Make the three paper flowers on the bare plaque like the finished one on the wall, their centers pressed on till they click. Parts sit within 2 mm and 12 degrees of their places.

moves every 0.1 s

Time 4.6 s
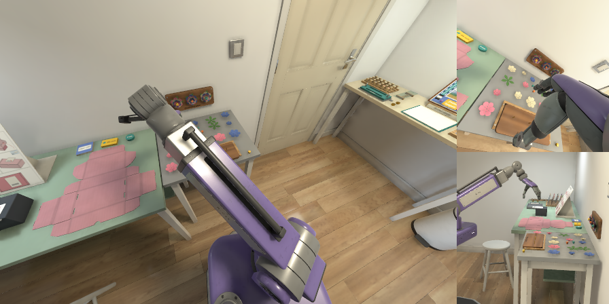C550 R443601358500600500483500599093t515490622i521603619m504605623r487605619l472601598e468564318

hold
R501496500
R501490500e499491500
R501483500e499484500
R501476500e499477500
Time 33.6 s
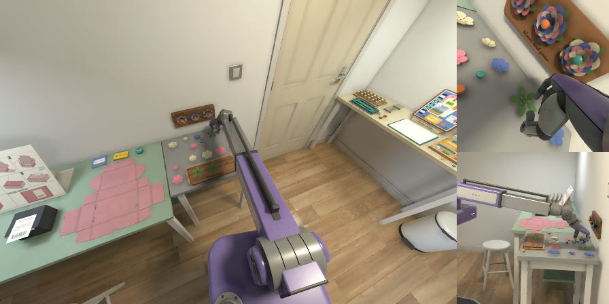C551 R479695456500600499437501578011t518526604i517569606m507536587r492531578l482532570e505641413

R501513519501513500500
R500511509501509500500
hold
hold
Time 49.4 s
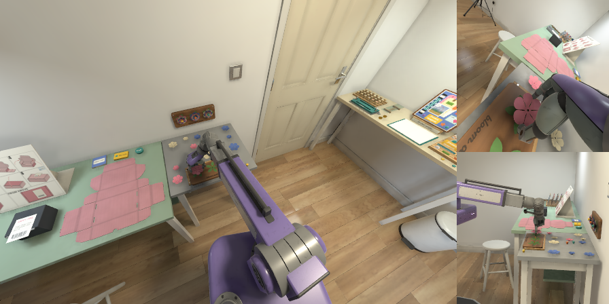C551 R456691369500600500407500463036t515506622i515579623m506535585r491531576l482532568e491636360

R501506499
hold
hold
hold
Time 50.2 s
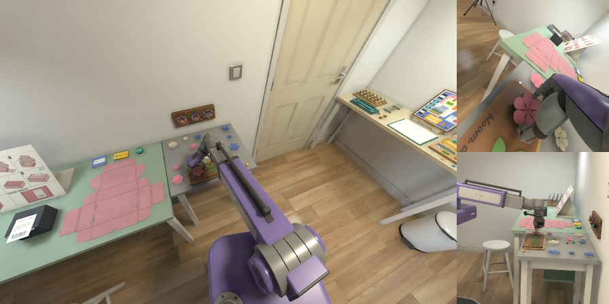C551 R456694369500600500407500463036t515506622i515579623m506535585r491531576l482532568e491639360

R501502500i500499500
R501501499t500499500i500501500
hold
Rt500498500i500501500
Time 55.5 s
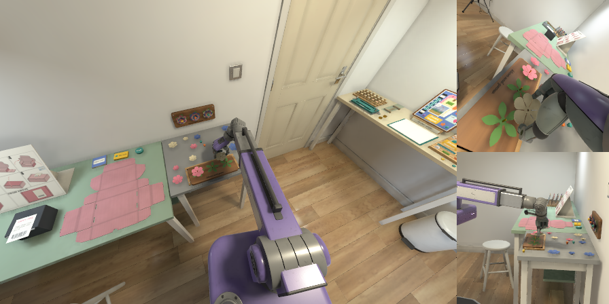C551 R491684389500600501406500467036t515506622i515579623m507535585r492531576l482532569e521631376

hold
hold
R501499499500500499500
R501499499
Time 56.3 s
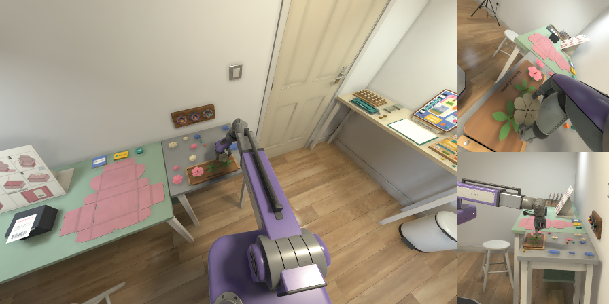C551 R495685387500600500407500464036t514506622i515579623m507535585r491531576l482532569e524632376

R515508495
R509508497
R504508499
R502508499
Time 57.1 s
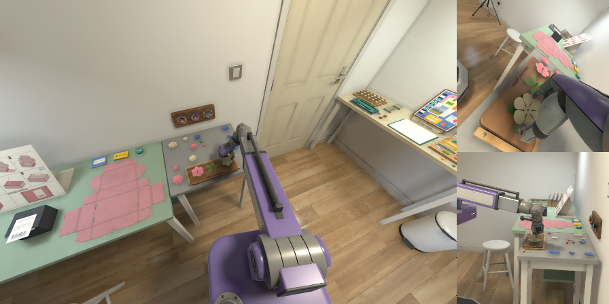C551 R499691386500600500407500464036t514506622i515579623m507535585r491531576l482532569e527638375

R501502499
R501500499
hold
hold
R501501499
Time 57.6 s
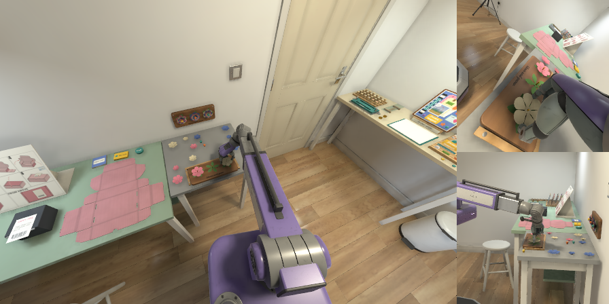C551 R499692386500600500407500464036t514506622i515579623m507535585r492531576l482532569e527638375

R501503499
R501504500
R500503500i500499500
R500502500r500500499
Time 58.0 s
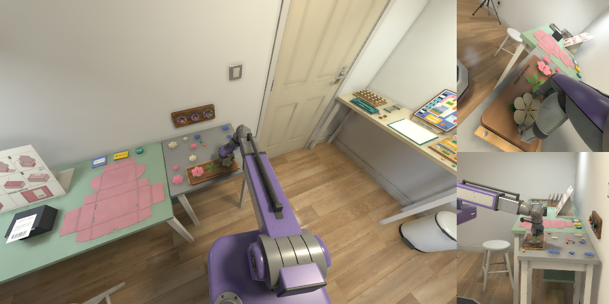C551 R499694386500600500407500464036t514506622i515579623m507535585r492531576l482532569e527639375

R500501499t500499500i500501500r500500501l501500500
Rr499500500l499500500
Rt500499500i500501500r500500499l499500500
Rt500498500i500501500r500500499l501500500
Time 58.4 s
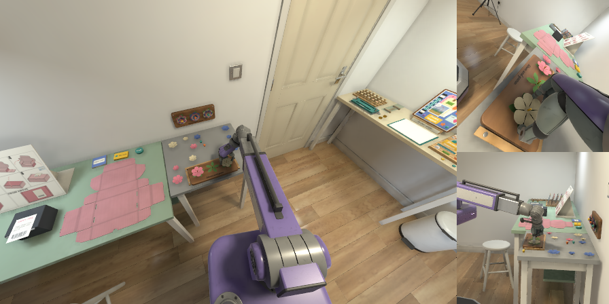C551 R499694386500600500407500464037t515505622i515580623m507535585r491531576l481532568e527640375

R501499500t500497500i500503500l501500500
R501494500t500494500i500508499m500500501r500500501l501500501
R501488500t500499500i500506499
R502484503t500499500i500506499m500501502r500500501l500501502
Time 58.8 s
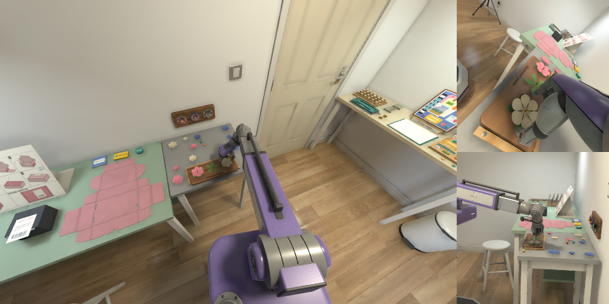C551 R499692386500600500407500464045t515501622i515587623m507535585r491531577l482532569e527638375

R504484509500499500500t500502500i500504499
R509488522500497500500
R513492535500495500500t500502500
R516497544500493500500
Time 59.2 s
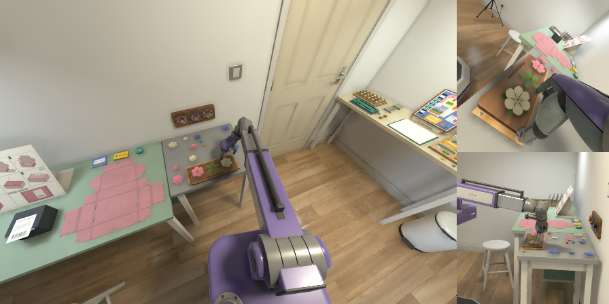C551 R503688396500600500409500459045t515503622i515591622m507536587r491531578l482532570e529634383

R518499549500493500500
R519501551500493500500
R519503551500493500500
R516510544501493500500
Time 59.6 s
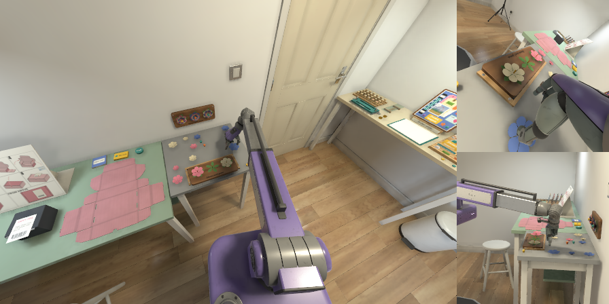C551 R510689416500600499413500451045t515503622i515591622m507536587r491531578l482532570e533635405

R513516535501494500500
R508517520501495500500
R504514509500496500500
R501508501
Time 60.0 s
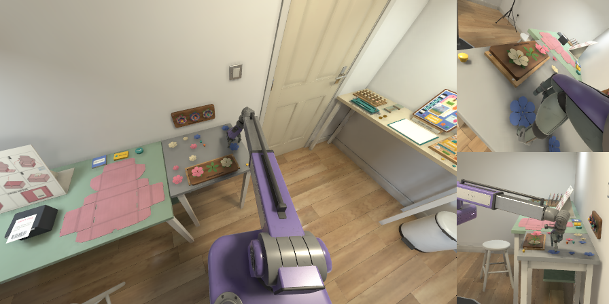C551 R512695423500600500417499445045t515503622i515591622m507536587r491531578l482532570e535641417

hold
R501499499
hold
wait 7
R500502499
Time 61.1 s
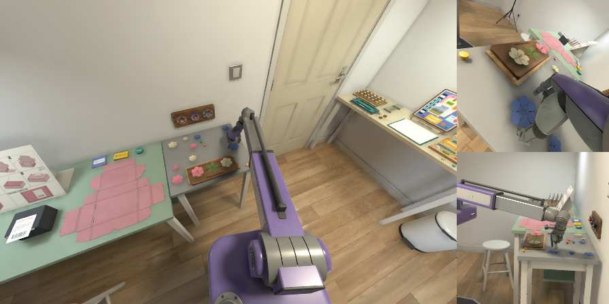C551 R513696423500600500417500445045t515503622i515591622m507536587r491531578l482532570e535642417

R500506499
R500509499501499500500
R501509499
R501508499
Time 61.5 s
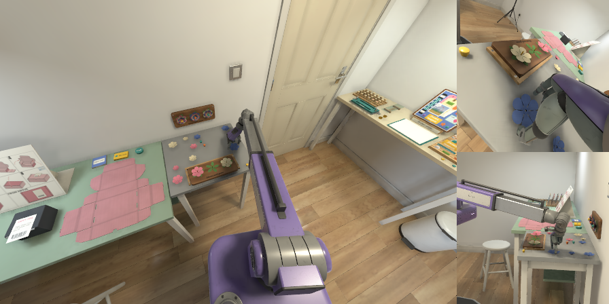C551 R512699423500600501417500444045t515503622i515591622m507536587r491531578l482532570e535644417

R501506499t501501500i500488501
R501504499t501505500i500485501
Rt500505500i500487501
R500501499i500493500
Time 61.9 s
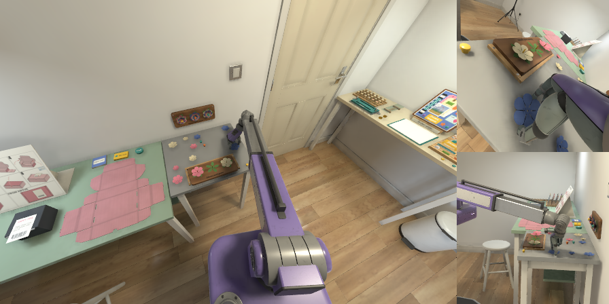C551 R513701423500600501417501444038t514504622i515578623m507536587r491531578l482532570e535646417

Rt501501500i500498500
Rm500499499r500500499l501500500
Rm500499498r500500498l501500499
hold
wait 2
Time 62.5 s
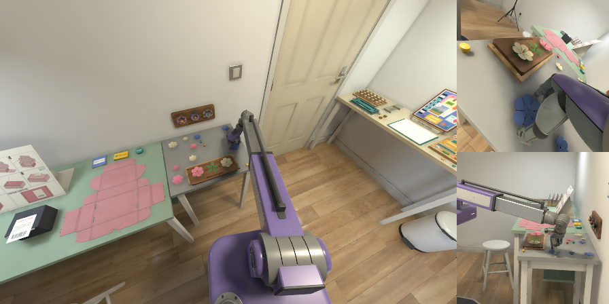C551 R512701423500600501417501444037t515504622i515577623m507536585r491531577l482532569e534646417

R501500499
R500495499
R500487498
R497473495500502500500
R492464489500503500500
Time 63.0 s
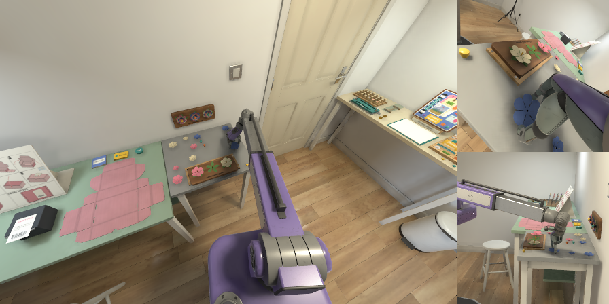C551 R512696423500600501417501445037t515504622i515577623m507536585r491531577l482532569e534642416

R481464479500504500500
R472472469499504500500
R465482462500505500500
R462491457500505501500t499501500m500500499r500499499
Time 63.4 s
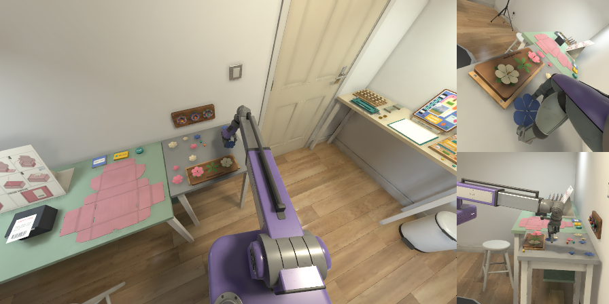C551 R502685412501600501414501450037t515504622i515577623m507536585r491531577l482532569e526632404

R461497456500505501500
R460499455499505501500
R460499456500505500500
R462499457500505500500
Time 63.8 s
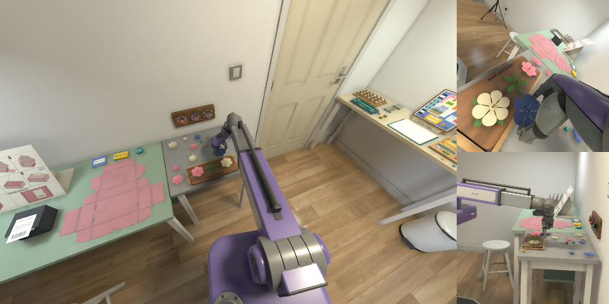C551 R488684397501600500411501455037t515504622i515577623m507536584r492531576l482532569e514631386

R464499459500505501500
R468499463500505501500
R476499472500504501500
R484499481499503501500
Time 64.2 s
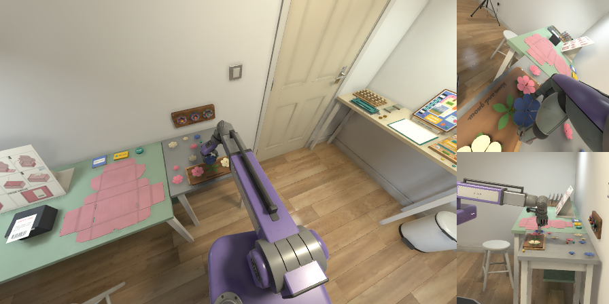C551 R474684382501600501408501461037t515504622i515577623m507536584r492531576l482532569e505631371

R493499491499502501500
R498499497
hold
hold
hold
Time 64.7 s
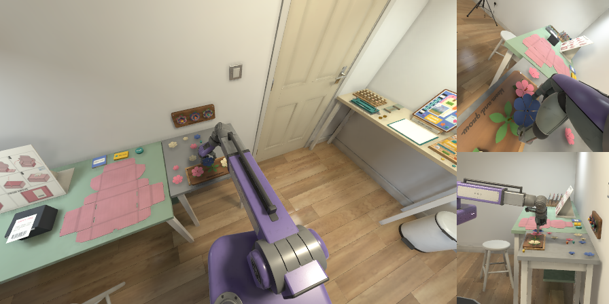C551 R471684379500600500407500463037t515504622i515577623m507536584r492531576l482532569e504631369

R510503497
R517507494
R517509494500501500500
R512508496
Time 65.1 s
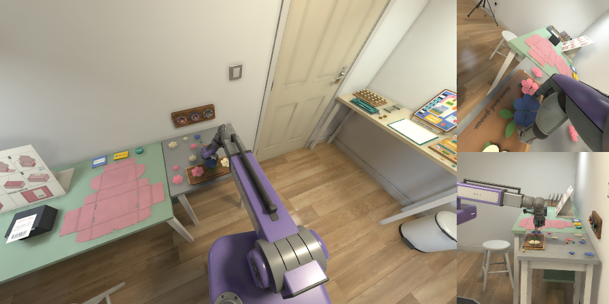C551 R475686378500600500407500463037t515504622i515577623m507536584r492531576l482532569e508633367

R506508498
R503508499
R501507499
R501507500
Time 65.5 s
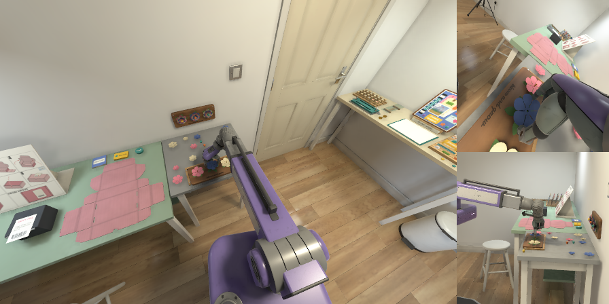C551 R477690377500600500407500464037t515504622i515577623m507536584r492531576l482532569e509636367

R501506500
R501506500
hold
R501501499
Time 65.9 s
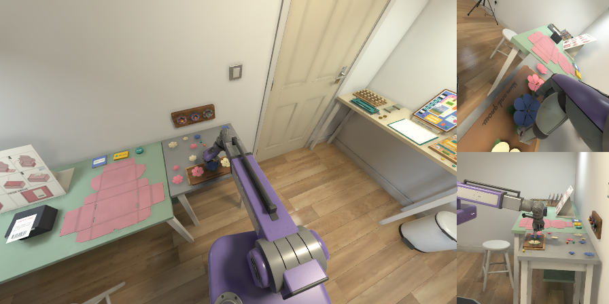C551 R477692377500600500407500464037t515504622i515577623m507536584r492531576l482532569e509638367

hold
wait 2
R501501500
R501502500
R501504500
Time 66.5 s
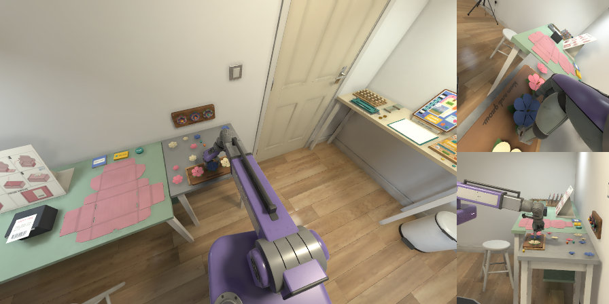C551 R477693377500600500407500464037t515504622i515577623m507536584r492531576l482532569e509639367

R500503499r500500499
R500502499i500499500
R501501499t500499500i500501500r500499500
Rr500500501
